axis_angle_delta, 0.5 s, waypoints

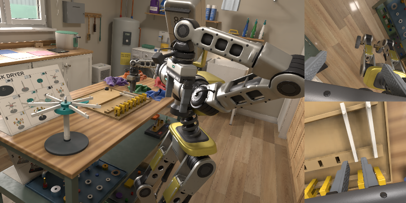R 112 -648 82, 0 0 -100, -70 -71 0, 24. L 199 277 388, 0 0 -100, 0 -100 0, 110. Base. Camera 478 857 631, -31 -88 -37, -95 29 11

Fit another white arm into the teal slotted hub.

right position: 0.0 0.0 -4.4; rotation: -0.23 0.19 0.96 0.3; gripper: 2.3
left position: 0.1 0.0 0.0
base: 0.0 0.0 0.0
